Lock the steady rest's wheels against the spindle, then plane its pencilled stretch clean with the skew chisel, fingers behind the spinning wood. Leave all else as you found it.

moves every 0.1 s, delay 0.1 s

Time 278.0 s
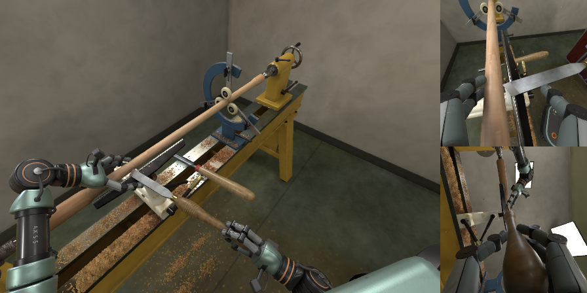C546 R503635300415485551516401497012t500484644i512513644m488515645e577613201 L429630343561562550560505420090t500554645i512447647m488446646e415622244 E483546

Li500503501m500508501
R501498500 L502502499
Lm500509501
Lt500499501i500503500
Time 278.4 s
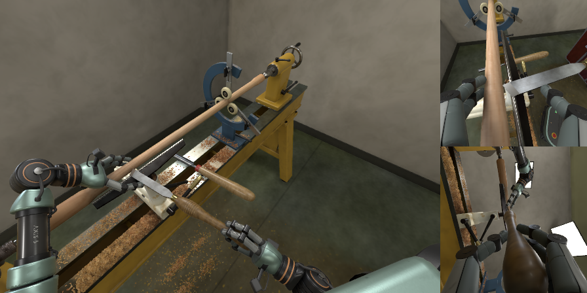C546 R504635300415485551516401497012t500484644i512513644m488515645e578613201 L429630344561562550560505420090t500554645i512447647m488447646e415622244 E483546

R500499500 L503502498i500502500
R500499500
hold
hold
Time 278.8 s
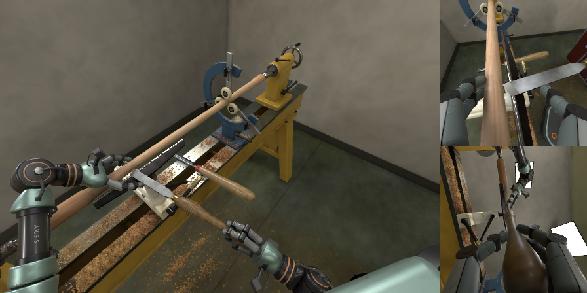C546 R504635300415485551516401497012t500484644i512513644m488515645e578613201 L429630344561562550560505420090t500554646i512447647m488446647e416622244 E483546

R501499500 L502502499i500502500
hold
L503502498
R500498500
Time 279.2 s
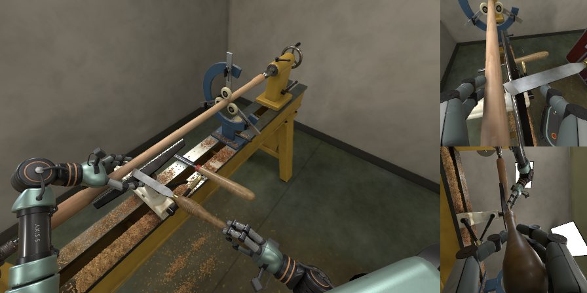C546 R504635300415485551516401497012t500484644i512513644m488515645e578613201 L429630344561562550560505420089t500554646i512447647m488447647e416622244 E483546

R500498500 L502502498
hold
R500499500 Lt500501500
Rt500518493i500485493 L502502498
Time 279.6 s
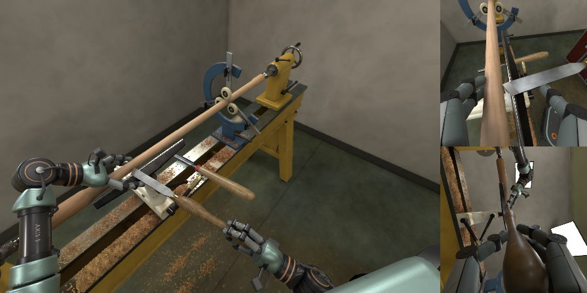C546 R504635301415485551516401497012t500484644i512513644m488515645e579613201 L430630344561562550560505420089t500554646i512447646m488447647e416622244 E483546

R501499500
hold
R500499500 L502502499
hold
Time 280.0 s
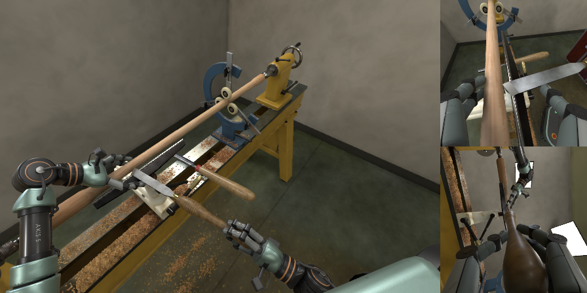C546 R504635301415485551516401497013t500484644i512513645m488515645e579613202 L430630344561562550560505420090t500554646i512447646m488447647e416622244 E483546

R501499500 Li500502501
L503502498
L503502499
hold
